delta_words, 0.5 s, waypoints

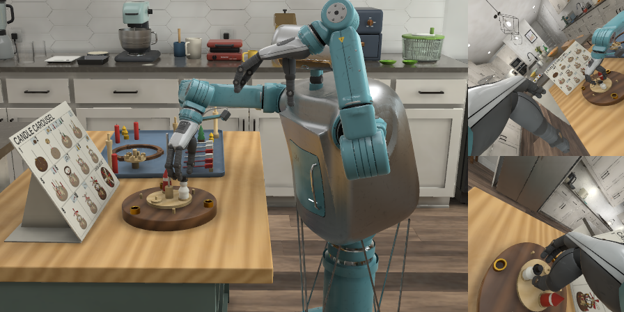R -137 507 1490, 0 100 1, -52 1 -86, 40, tips 15 19 124, 24 74 125, 7 75 125. L 67 246 1248, -25 97 4, 96 26 -12, 96, tips 15 12 123, 21 -106 124, 4 -106 125. Base. Camera 626, 0 30 96, 100 0 0

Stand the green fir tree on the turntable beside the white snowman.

R left 14 up 126 away 33 tipaway 0 open 1t500500500i500500500m500499500 L right 0 B500500500
